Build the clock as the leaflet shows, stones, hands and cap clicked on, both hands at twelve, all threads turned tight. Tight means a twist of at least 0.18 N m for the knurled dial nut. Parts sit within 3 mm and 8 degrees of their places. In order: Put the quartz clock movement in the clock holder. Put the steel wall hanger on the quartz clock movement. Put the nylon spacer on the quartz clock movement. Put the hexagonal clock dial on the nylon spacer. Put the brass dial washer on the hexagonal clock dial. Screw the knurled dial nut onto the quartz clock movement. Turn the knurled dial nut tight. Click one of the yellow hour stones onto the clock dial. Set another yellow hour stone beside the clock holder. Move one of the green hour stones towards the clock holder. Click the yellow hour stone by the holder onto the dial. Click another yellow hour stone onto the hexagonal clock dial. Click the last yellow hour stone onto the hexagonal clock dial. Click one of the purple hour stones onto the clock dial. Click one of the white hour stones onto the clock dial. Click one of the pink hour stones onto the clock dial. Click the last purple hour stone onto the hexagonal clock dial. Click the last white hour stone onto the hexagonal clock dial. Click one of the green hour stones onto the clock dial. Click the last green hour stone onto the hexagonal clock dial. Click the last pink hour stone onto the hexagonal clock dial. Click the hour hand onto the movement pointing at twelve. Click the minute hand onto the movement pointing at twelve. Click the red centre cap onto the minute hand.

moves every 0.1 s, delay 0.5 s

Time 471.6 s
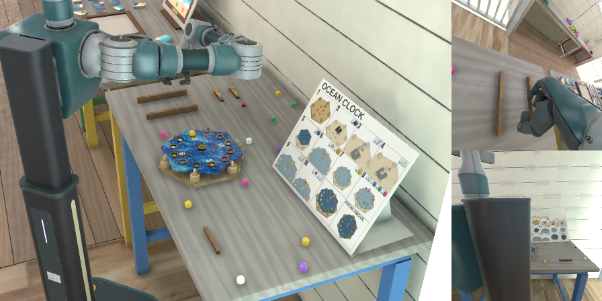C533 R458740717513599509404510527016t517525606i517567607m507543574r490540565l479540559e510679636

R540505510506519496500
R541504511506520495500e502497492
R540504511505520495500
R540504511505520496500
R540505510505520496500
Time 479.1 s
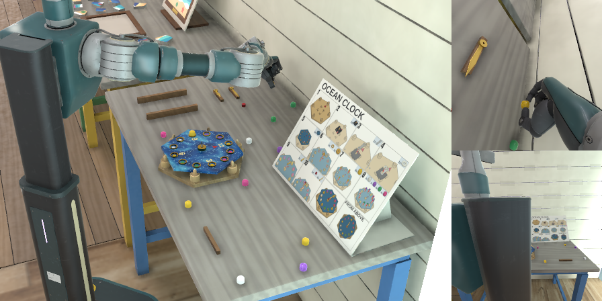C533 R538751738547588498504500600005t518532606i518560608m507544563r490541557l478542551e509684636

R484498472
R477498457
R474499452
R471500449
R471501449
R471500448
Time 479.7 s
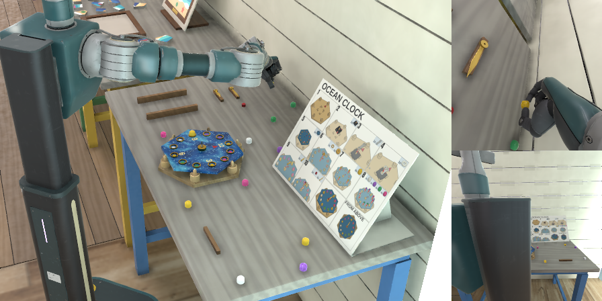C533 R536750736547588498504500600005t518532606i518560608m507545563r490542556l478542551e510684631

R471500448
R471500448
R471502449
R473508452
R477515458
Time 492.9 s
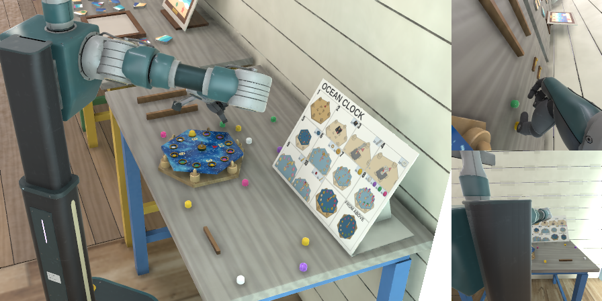C533 R495751688549587507487499599020t517522606i517571607m507543571r490540562l478540556e511679592

R499491499r500500502
R499478500r500500502
R499467500l500499501
R499465500
R498472500
R499485500
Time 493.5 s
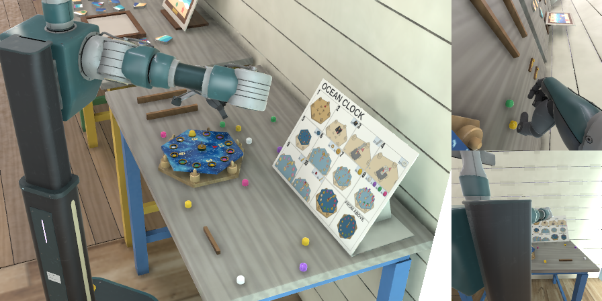C533 R495750688549587507487500599020t517522606i517571608m507544574r490540565l478540558e511678592

hold
hold
hold
hold
hold
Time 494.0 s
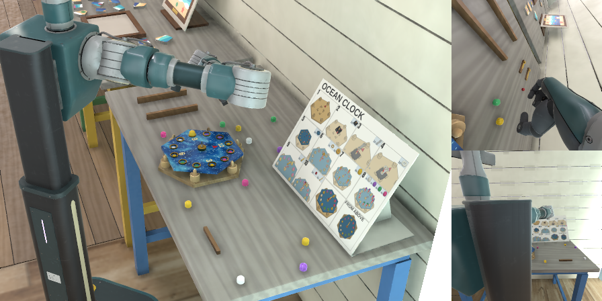C533 R495736688549587507486500599020t517522606i517571608m507544574r490540566l478539559e510674589

B500500497
B502501489
B504503478
B506504465
B508505453
B510506443
B512507434
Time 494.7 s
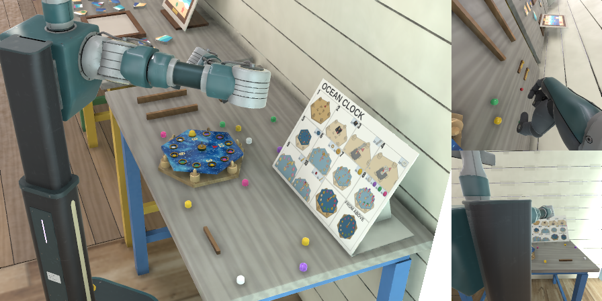C533 R496736686550587506488500599020t517522606i517571608m507544574r490540566l478539560e510674587

B513507427
B514508421
B514508417
B515509415
B515508415
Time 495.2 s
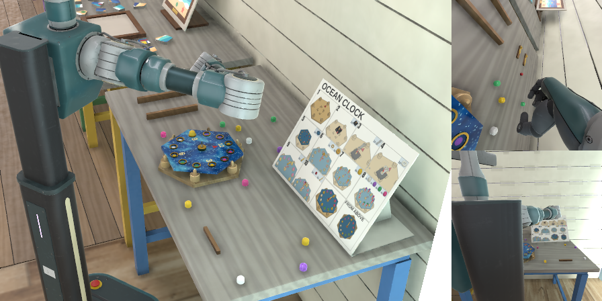C533 R506736673550587498504500600020t517522606i517571608m507544574r490540566l478539560e503674572

B515508417
B514508420
B513508426
B511507433
B510506442
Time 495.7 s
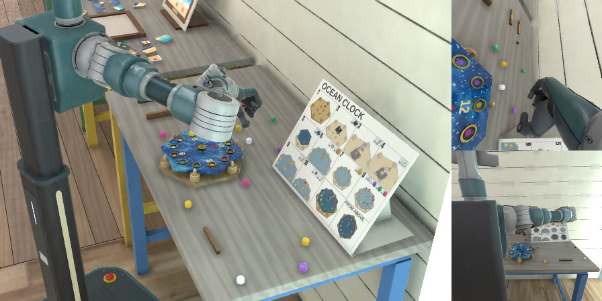C533 R517736644547587484532500595020t517522606i517571608m507544574r490540566l478539560e486674548

B508505451
B506504463
B504502475
B502501488
hold
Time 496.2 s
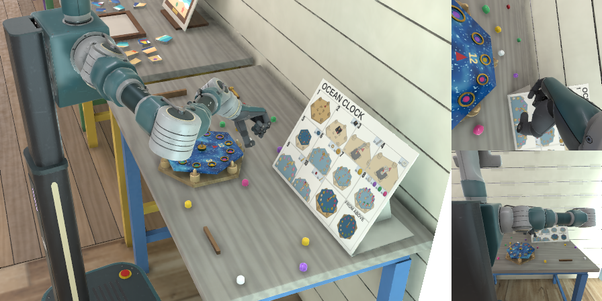C533 R519736618542587473555500584020t517522606i517571608m507544574r490540566l478539560e466674533

hold
R497495510501500501500t500499500i500501500 B500500500
R496491521503500503500
R496496536505500506500
R495505546506501507500
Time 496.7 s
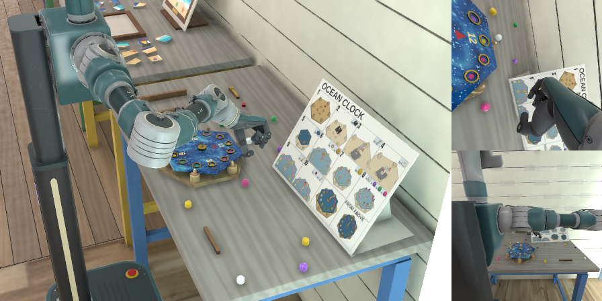C533 R519736609540587470561500579020t517522606i517571608m507544574r490540566l478539560e458674529

R494511551506501508500
R493512552506501508500
R492512551507500508500
R492512551507500508500e528518534
R492512551507500508500e526516535
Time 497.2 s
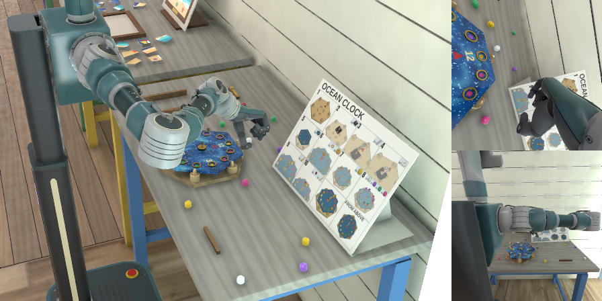C533 R517736624532591476562499579021t517521606i517572608m507544574r490540566l478539560e468679535

R493512552507501508500
R493512551507501508500
R493512551507500508500
R493512551507500508500
R493512549507501508500
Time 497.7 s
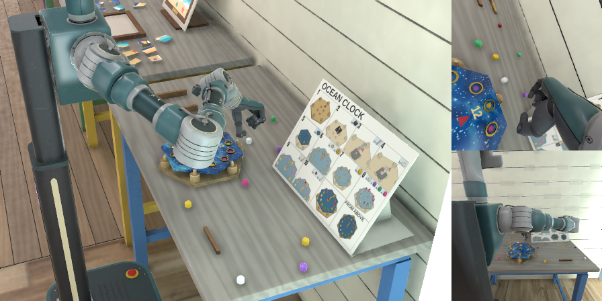C533 R514741647519597485562500578021t517521606i517572608m507544574r490540566l478539560e484689552

R494511541506501506500
R495509530505500505500e504510522
R497505516e503502511
R498502506e501500504
hold
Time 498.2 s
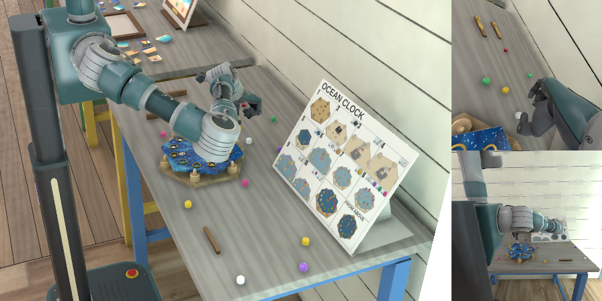C533 R510748675503600497564501577021t517521606i517572608m507544574r490540566l478539560e492700572

hold
hold
hold
hold
R496507501t500505500i500495500
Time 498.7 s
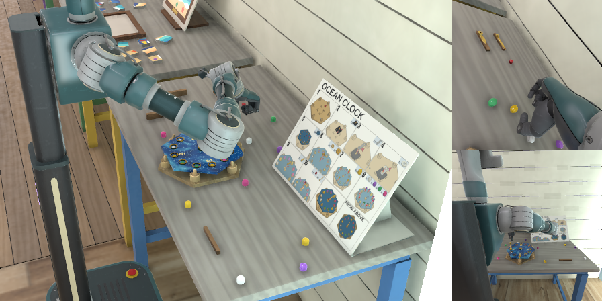C533 R509750681500600500563500577021t517521606i517572608m507544574r490540566l478539560e493702578

R494514501
R493520501i501495500
R495520501t501502500i501495500
R496517501t501502500i501495500
R498512500i500495500
R499506500t500503500i500495500
R499503500t500504500i500495500
Rt500504500i501495500
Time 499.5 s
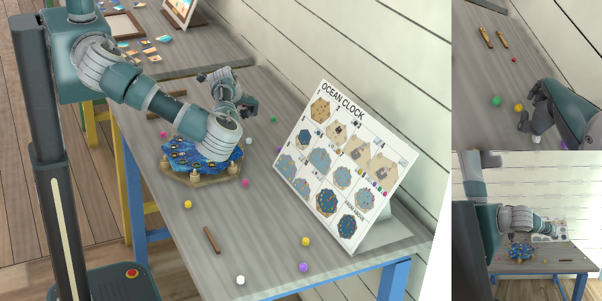C533 R507756681500600500563500577014t517526606i517566608m507544574r490540566l478539560e491706579

Ri500497500
Rt500502498i500497498r500500499
Rt500503498m500500498r500500497l501501498
Rt500505498i501495498m500500497
Ri501494498m500500497r500500497l501500497
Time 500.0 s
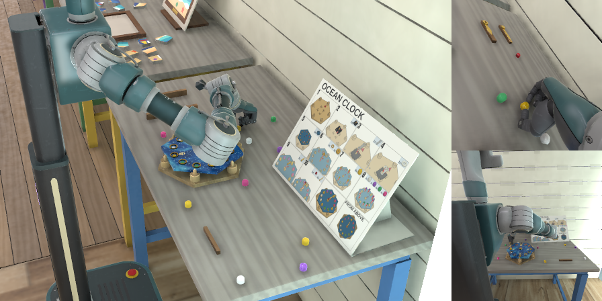C533 R507760681500600500563500577006t518530607i518559608m507544574r490540566l478539560e490707579

Ri501493497m500500497r500500497l500500498
R499499501t501505497i502492496m500500497l500500498
R499491501
R498480499t501507496i502491495m500500497r500501498l500501498
R497471489
R494469477t500508496i501490495m500500497r500501498l500501498e500480476
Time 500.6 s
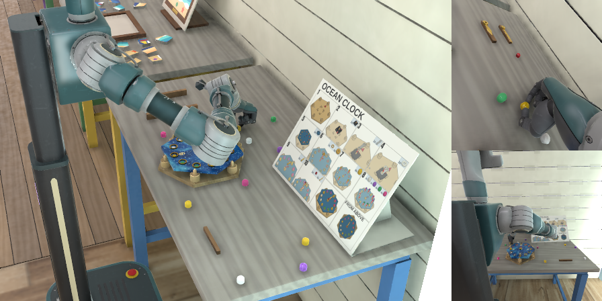C533 R507760681500600500563500577005t517531607i518559608m507544570r490540562l479539556e490707579

R492476462e493479462
R489486453t500509495i501489494m500501498r500501498l500501498e485481453
R488492448e478481450
R488493448
R489493452i502489494m500500499r500501498l500500499
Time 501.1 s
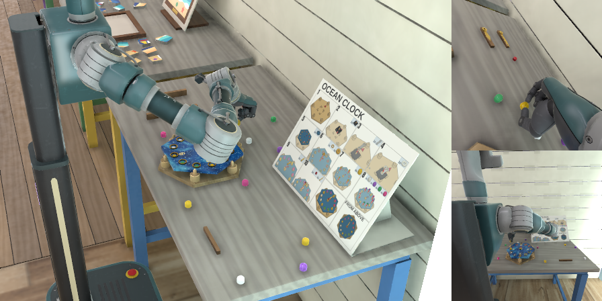C533 R506750675500600500563500577005t518531607i519559609m507544566r490541559l478541553e491702574

R490496457
R493503471
R496509485
R498509496
hold
